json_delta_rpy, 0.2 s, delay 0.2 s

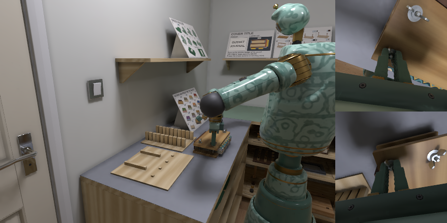R 436 -85 77, 0 -1 -100, -100 -2 0, 11. L 354 139 77, 2 -1 -100, 28 -96 1, 11. Base. Camera 42 1115 507, 50 -83 -25, -85 -52 0

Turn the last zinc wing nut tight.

{"right": {"position": {"x": -0.4, "y": -0.6, "z": -1.1}, "rotation": {"roll": -0.2, "pitch": 0.2, "yaw": -1.6}, "grip": 0.42}, "left": {"position": {"x": 1.8, "y": 0.3, "z": 0.0}, "rotation": {"roll": 0.1, "pitch": 0.5, "yaw": 7.3}, "grip": 0.06}}
